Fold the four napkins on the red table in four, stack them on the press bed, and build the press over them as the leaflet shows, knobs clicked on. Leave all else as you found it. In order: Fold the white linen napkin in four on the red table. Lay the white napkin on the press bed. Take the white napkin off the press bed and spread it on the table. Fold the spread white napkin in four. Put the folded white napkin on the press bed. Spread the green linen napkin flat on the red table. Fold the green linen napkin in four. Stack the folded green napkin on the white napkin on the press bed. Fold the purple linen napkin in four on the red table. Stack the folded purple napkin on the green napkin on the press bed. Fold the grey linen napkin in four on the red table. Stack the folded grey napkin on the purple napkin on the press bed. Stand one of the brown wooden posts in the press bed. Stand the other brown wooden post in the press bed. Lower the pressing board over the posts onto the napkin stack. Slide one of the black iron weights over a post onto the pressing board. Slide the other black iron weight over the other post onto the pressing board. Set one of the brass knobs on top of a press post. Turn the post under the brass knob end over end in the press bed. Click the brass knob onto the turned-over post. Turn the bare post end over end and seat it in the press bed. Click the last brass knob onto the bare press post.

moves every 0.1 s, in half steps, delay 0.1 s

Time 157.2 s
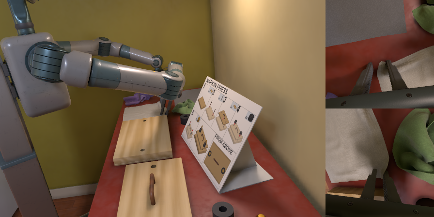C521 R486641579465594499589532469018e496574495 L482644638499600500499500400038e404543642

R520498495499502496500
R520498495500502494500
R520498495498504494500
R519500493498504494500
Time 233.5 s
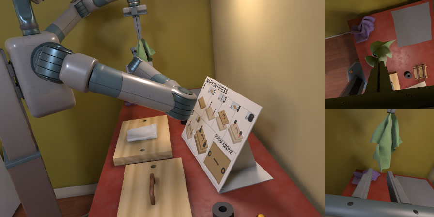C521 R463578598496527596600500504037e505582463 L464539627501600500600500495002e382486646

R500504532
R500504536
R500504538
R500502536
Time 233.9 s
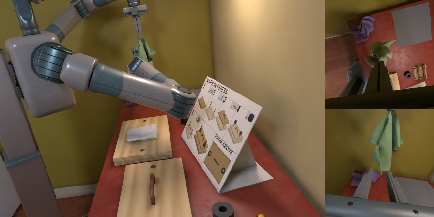C521 R463578604496528596600500504037e505583468 L464539627500600500600500495002e382486646

R500504532500502500497
R498502526
R498502520
R499500511
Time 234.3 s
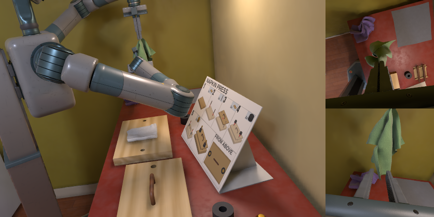C521 R463579609497528596600500503034e504583472 L464539627501600500600500495002e382486646

hold
hold
hold
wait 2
R497498499500500500489
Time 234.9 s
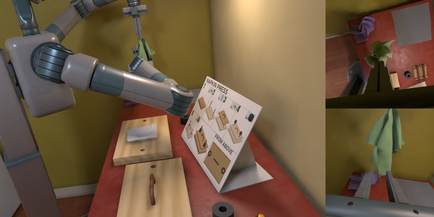C521 R463579610497528596600500503034e503583473 L464539627501600500600499495002e382486646

hold
hold
hold
R499498496500500500489
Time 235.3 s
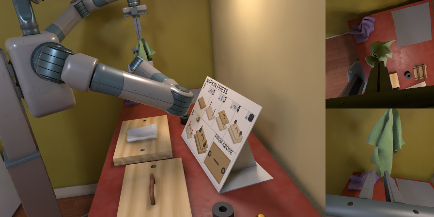C521 R463579610497528596600500503023e503583473 L464539627501600500600499495002e382486646

hold
hold
R499498498
hold
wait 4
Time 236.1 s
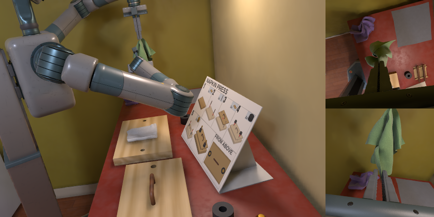C521 R463579610497528596600500503012e503583473 L464539627501600500600500495002e382486646

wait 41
R499498498502500499494
R499498498502500499494
R499498498500500500495
hold
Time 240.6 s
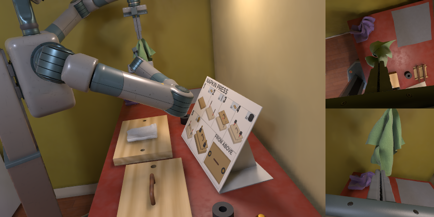C521 R464579610497527596600500503002e503583473 L464539627501600500600499495002e382486646

hold
R497498497
hold
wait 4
R499486490496500499500
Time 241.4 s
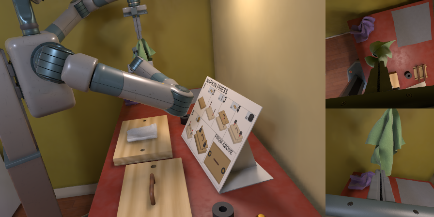C521 R463579610497528596600500503002e503583473 L464539627501600500600500495002e382486646

R499472484489502499500
R499452473480502498500
R497440467472502499500
R498432463468504498500
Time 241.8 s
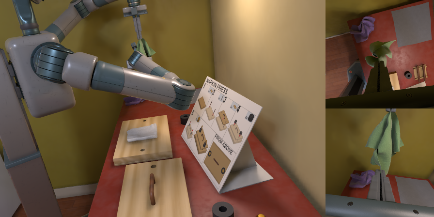C521 R464573607498536593600500502002e508573475 L464539627500600500600500495002e382486646

R498428463466504499500
R499426466466504499500
R500424468466502499500
R498424471464504500500
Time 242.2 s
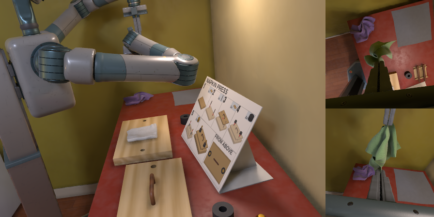C521 R464562602500553585600500500002e513551481 L464539627500600500600500495002e382486646

R499424473465504502500
R498428475466504501500
R499432477470502500500
R498444482477502500500
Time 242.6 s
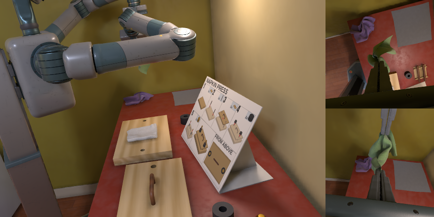C521 R464550598502568573600500498002e513530486 L464539627500600500600500495002e382486646

R497456486481502500500
R499472490
hold
hold
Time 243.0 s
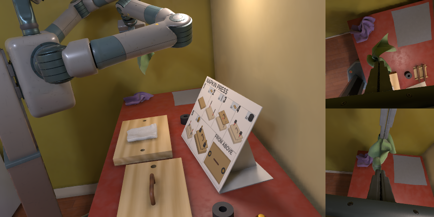C521 R464544596502574567600500497002e512522489 L464539627501600500600499495002e382486646

hold
hold
hold
hold
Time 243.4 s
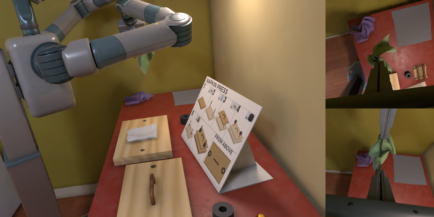C521 R464544596502574567600500497002e512522489 L464539627501600500600500495002e382486646

L497498497500500500538
hold
hold
L499498498
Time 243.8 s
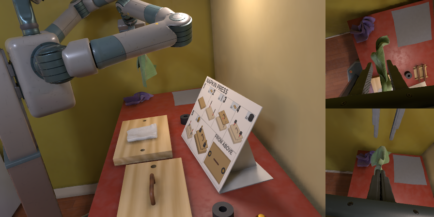C521 R464544596502574567600500497002e512522489 L464539627500600500600500495040e381486646

hold
hold
hold
hold
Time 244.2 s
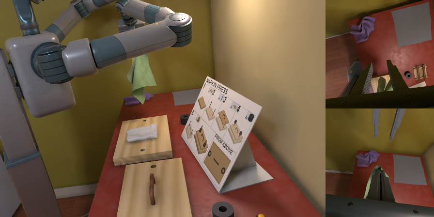C521 R464544596502574567600500497002e512522489 L464539627500600500600500495040e382486646

hold
hold
hold
hold
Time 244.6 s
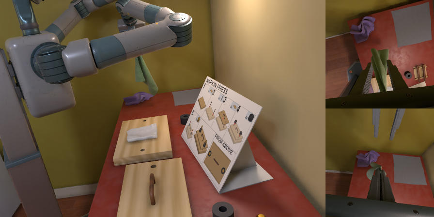C521 R464544596502574567600500497002e512522489 L464539627500600500600500495040e382486646

R499498496 L499498496500500500503
R499494490496500499500 L496498501500508500500
R500490483492502501500 L494498508500518500500
R502482474487502500500 L493498515500530500500
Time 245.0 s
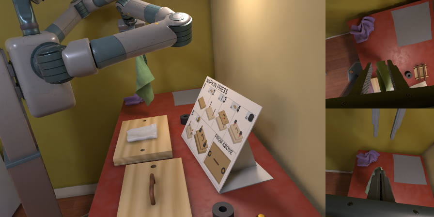C521 R464544595502575566600500497002e512521489 L464539628500600500600500491043e381487646

R503478467484502501500 L490498520502538499505
R505476465479502501500 L488498521502544499500
R506476462479504501500 L488498521500546500500
R504478463479504501500 L488498519500548500500
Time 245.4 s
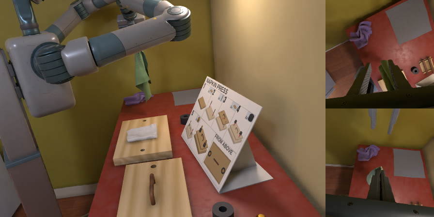C521 R465540590502582558600500496002e511515488 L462539632501600500595499468048e380489648

R504478463479504501500 L488498519501548502505e496510506
R504480463477502501500 L486498515500548500500
R505480465477502501500 L486498513500546500503
R503482465479502501500 L487498511500546500500
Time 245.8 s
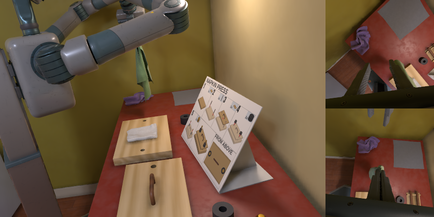C521 R466537585502588547600500494002e509509489 L460539635501600500582499443056e378491650

R503482467479504501500 L486498509500548500503
R503484467479504501500 L487498506503548501500
R504488469479504501500 L487498505502548499503
R502490470481502500500 L487498500501546497500
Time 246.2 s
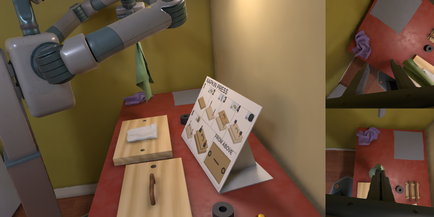C521 R467535580503593536600500492002e508504490 L458539637500600500564500423062e377493651

R501490472481502500500 L487500498500546494504e484510510
R502490474484502501500 L488500496501546489500
R502492474485502501500e494484502 L489502493500544487503
R504492473488502502500e497486497 L488506489501544485500
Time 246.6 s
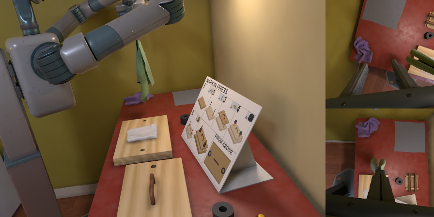C521 R467534576502596527600500491002e506501491 L456540637505600500541498409069e372495653

R504494473488502502500 L487510487501544485504
R504494473488504502500e496484495 L487512486500544483500
R502494474487504500500e494478494 L487514486499544484503
R502494476487502500500e491472493 L486516484499544484500
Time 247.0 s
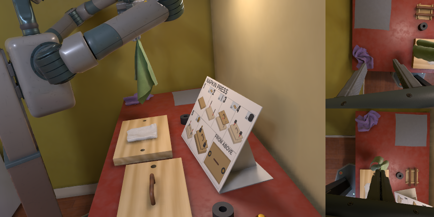C521 R468533572502598520599500489002e506497490 L454542635514599498517495402076e365499656

R500494477487502500500e491472493 L485518482499544484503
R503494478488502502500e491472493 L485520480501546485500
R503494478488502502500e492474494 L484522478501546485504
R501494478488502502500 L486524477501544485500
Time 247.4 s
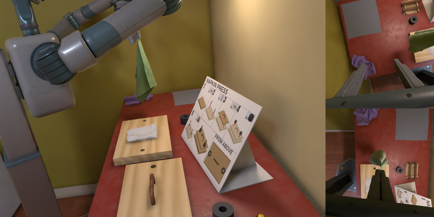C521 R468532569501599513599500489002e504492489 L452546633522597493490495401083e359504659

R502496480487502500500 L486524477499544484503
R500496483487502500500e492488507 L487526479499544484500
R501496485487502500500e489480504 L488528479499544484504
R499496485488504502500e487476505 L488528477499544484500
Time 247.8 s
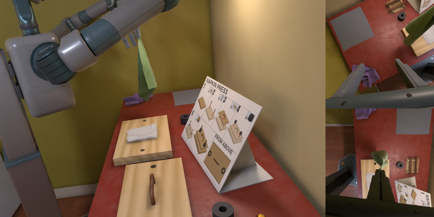C521 R468532566501600505599500488002e502489489 L450550630528595486465497406090e353511662

R500498487488504502500e487476505 L490528476499544484503
L493530473491540480500
R500498494 L495530472483534476503
L495534472476528474500
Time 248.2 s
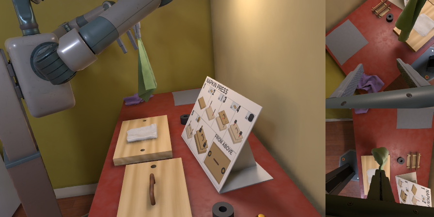C521 R469532565500600500599500486002e501486489 L449555626534591475444498417096e347518663

L496534470474526473504
L495538468471526472500
L495542466471526472503
L495546466471526472500
